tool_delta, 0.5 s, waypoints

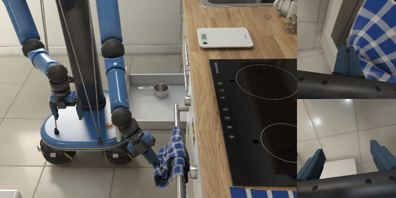R -378 905 1026, 0 100 0, 100 0 -4, 94. L -5 953 794, 55 75 -36, 83 -52 19, 5. Camera 1115, -2 63 78, 100 4 0

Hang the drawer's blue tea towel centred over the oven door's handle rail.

R500500499 L504505514500500500495
